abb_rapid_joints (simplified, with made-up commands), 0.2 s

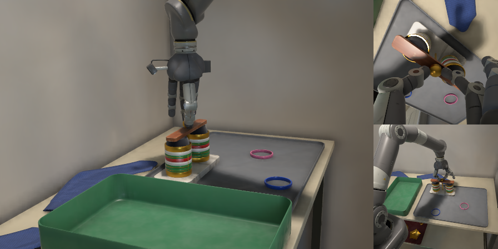R joints -12 47 -18 81 -1 63 15, 701 -2 158, 0 0 -100, 74 -67 0, 21, tips 0 -24 175, 30 99 175, 0 21 177, -30 96 175. Torso joints 774. Camera -20 888 433, 61 -75 -25, -78 -63 -2
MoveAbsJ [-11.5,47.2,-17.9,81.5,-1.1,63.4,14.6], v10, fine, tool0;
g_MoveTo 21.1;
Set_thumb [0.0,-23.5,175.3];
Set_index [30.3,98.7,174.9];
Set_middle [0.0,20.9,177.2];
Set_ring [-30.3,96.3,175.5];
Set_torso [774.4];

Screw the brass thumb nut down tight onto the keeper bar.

MoveAbsJ [-15.6,48.3,-24.3,81.7,4.5,64.5,35.5], v150, fine, tool0;
g_MoveTo 6.2;
Set_thumb [0.0,-8.3,169.5];
Set_index [30.3,96.5,175.5];
Set_middle [0.0,-1.1,168.4];
Set_ring [-30.3,94.1,175.9];
